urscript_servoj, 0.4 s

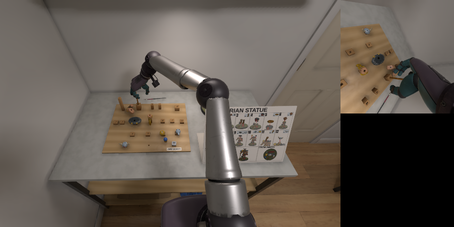R joints -2 64 49 46 -19 64 -84, 680 292 185, 29 -9 -95, -26 95 -17, 36, tips 15 21 124, 24 72 125, 6 73 125, -10 40 66, -21 39 59. Torso joints 716. Base. Camera 22 152 759, 66 -2 -75, -3 -100 0
servoj([-0.0287, 1.1137, 0.8570, 0.7960, -0.3312, 1.1155, -1.4670])
rq_move(158)
set_thumb([0.015, 0.021, 0.124])
set_index([0.024, 0.072, 0.125])
set_middle([0.006, 0.073, 0.125])
set_ring([-0.010, 0.040, 0.066])
set_little([-0.021, 0.039, 0.059])
set_torso([0.716])
set_base([0.000, 0.000, 0.0000])

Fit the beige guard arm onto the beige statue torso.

servoj([-0.1548, 1.2201, 0.9072, 0.7026, -0.3802, 1.0975, -1.7685])
set_index([0.024, 0.073, 0.125])
set_base([0.000, 0.000, 0.0002])
